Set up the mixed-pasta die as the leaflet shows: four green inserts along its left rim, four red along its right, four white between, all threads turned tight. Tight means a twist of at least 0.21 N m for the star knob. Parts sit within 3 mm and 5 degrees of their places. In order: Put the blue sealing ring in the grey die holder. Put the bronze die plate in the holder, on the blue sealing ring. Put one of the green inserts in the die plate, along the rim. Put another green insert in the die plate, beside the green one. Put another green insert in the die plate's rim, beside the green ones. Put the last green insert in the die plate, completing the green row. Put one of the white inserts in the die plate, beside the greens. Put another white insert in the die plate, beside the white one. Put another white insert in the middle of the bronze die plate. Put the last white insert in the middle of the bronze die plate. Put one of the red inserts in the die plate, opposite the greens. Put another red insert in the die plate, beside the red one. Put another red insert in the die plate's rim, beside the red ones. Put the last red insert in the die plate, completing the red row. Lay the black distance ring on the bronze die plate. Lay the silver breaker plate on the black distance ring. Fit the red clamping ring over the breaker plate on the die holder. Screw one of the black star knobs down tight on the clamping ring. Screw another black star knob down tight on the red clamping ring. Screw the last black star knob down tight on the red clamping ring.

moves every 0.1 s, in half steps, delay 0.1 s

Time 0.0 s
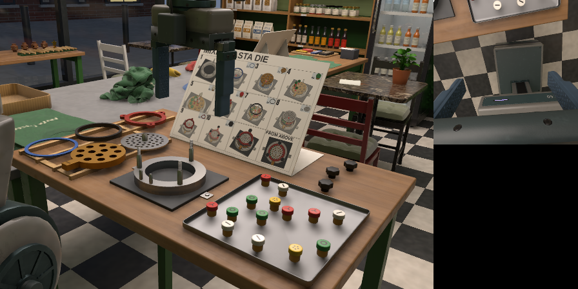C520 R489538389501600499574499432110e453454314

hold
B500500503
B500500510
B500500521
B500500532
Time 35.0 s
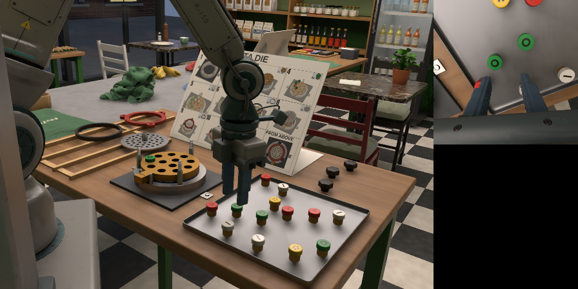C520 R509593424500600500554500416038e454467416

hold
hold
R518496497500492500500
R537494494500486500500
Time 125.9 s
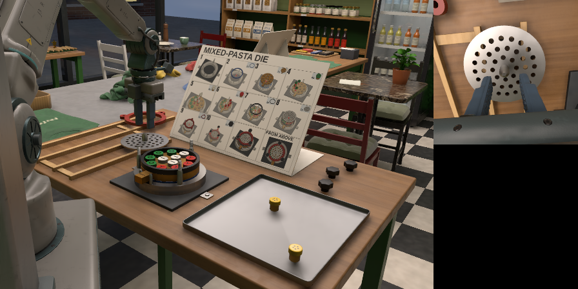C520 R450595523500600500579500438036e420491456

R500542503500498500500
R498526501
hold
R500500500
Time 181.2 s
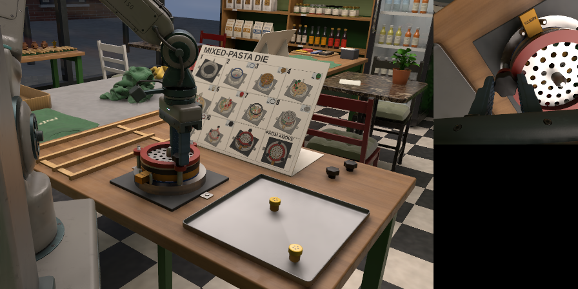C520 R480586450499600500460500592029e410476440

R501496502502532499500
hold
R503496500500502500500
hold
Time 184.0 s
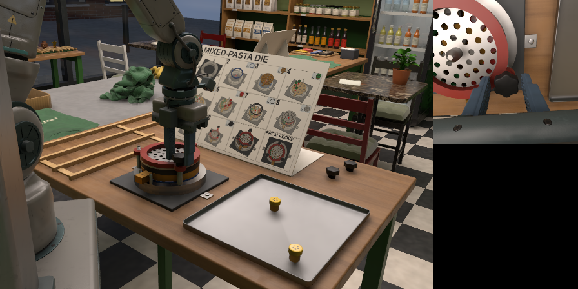C520 R480586450500600500590500457040e437461413

R500500500500448500500
R500500500500470500460
R500500500500486500500
hold
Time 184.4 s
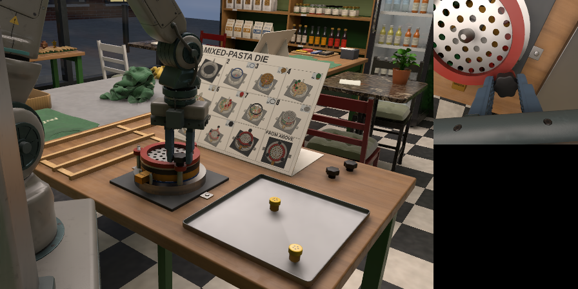C520 R480586450500600500598500483028e438461412

hold
R499500498500508500500
R499500498500548500500
R499500498500590500500
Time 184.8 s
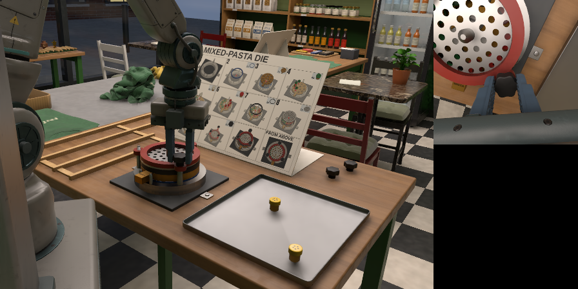C520 R480586450500600500595500469028e438461412

R499498498500608500500
R499498498500604500500
R499498498500568500500
hold
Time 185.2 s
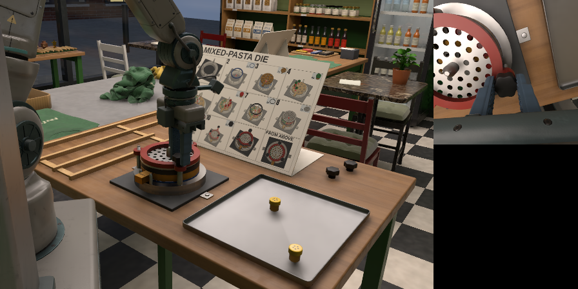C520 R480586450500600500555500417028e435462415

R500498500500506500500
hold
R500498500500510500500
R500498500500548500500
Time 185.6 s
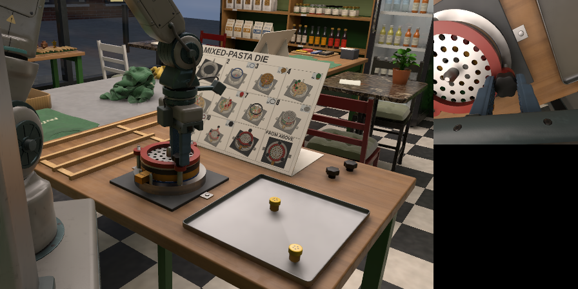C520 R480586450500600500552500414028e435462415

R500498500500590500500
R500498500502608499500
R500498500502604499500e473506521
R500498500502568499500
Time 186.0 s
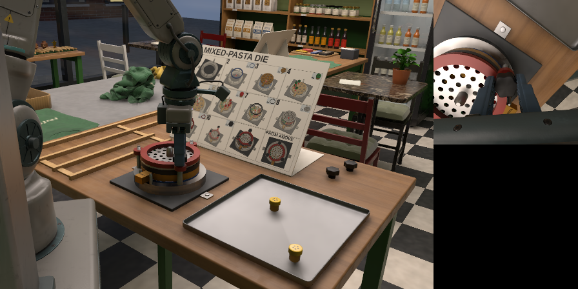C520 R480586450500600500483500401028e431463419

hold
hold
hold
R500498500502548499500
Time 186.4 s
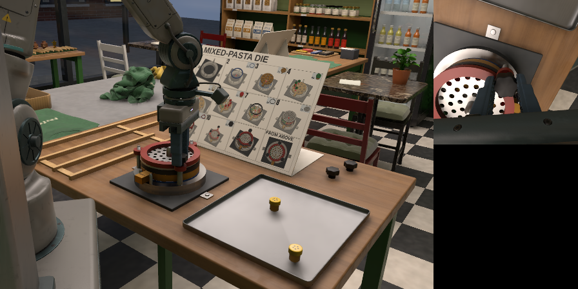C520 R480586450500600500473500404028e430463420

R500498500502594499500
R498498501500614500500
R500498500500608500500
R502498499502568499500
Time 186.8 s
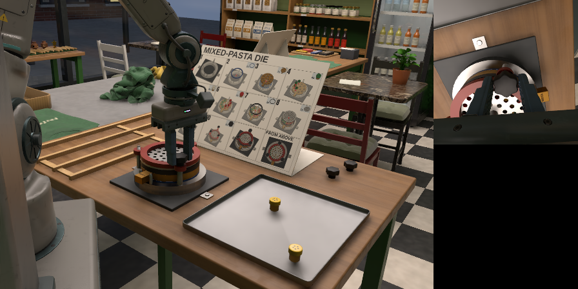C520 R480586450500600499416499446032e425465425

R500498500502526499500
hold
R500498500500502500500
R500498500500502500512
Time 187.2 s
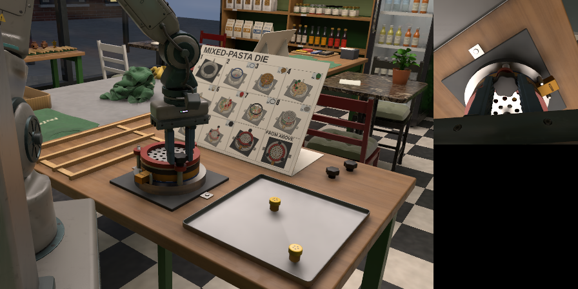C520 R480586450500600500410500456030e424465425

hold
hold
hold
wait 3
R500480500
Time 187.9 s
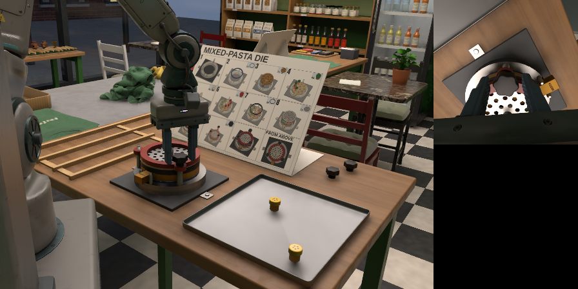C520 R480586450500600500410500457042e424465425

R500458500
R500452500
R500460500
R500476500
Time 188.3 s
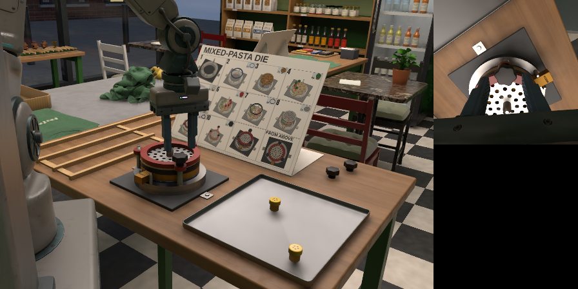C520 R480577450500600500410500457042e421462418

hold
hold
hold
B500500498
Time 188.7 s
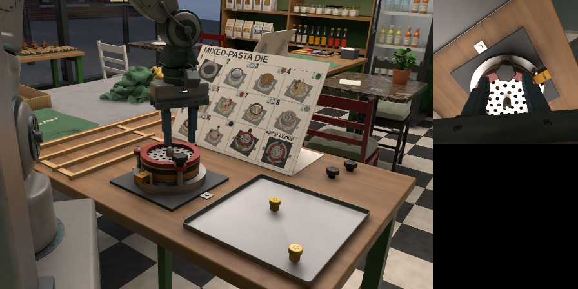C520 R480576450500600500410500457042e421462417

B501500491
B503500481
R503500500 B504500470
B505500460
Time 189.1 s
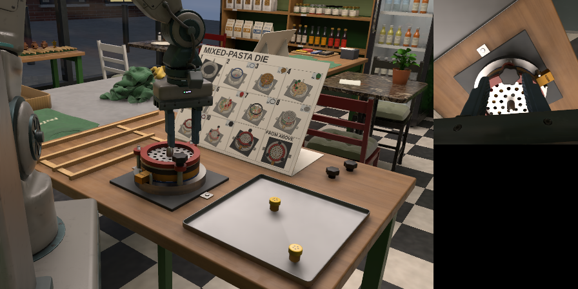C520 R484576448500600500408500461042e423462419

B507500452
B508500444
B509499438
B510499432
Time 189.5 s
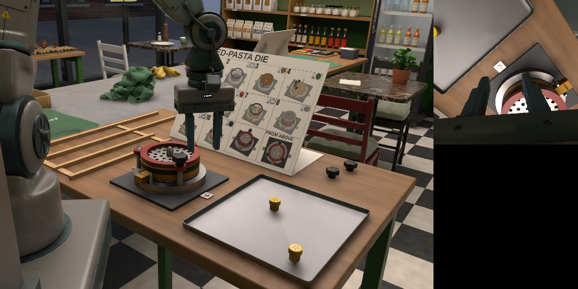C520 R496576441500600500403500477042e431462422

B510499427
R500500500 B510499424
B511499421
B512499420
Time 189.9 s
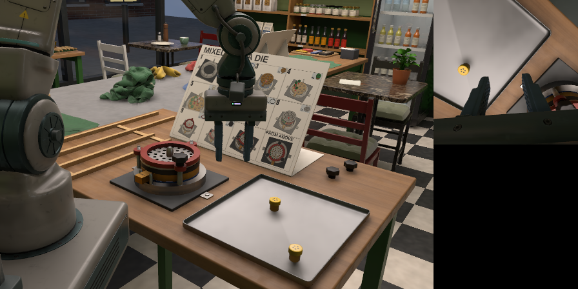C520 R511576427500600500400500499042e443462424

R500500500 B511499420
B511499421
B510499424
B510499428
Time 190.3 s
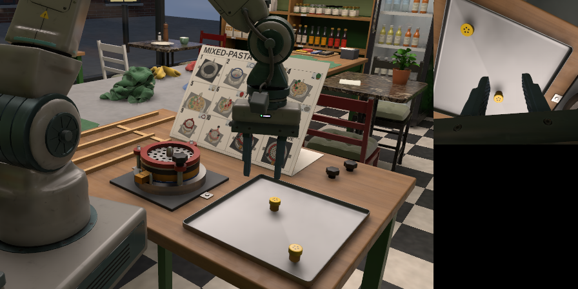C520 R522576410500600500403500523042e456462423

B509499434
B509499440
B507499447
B506499455
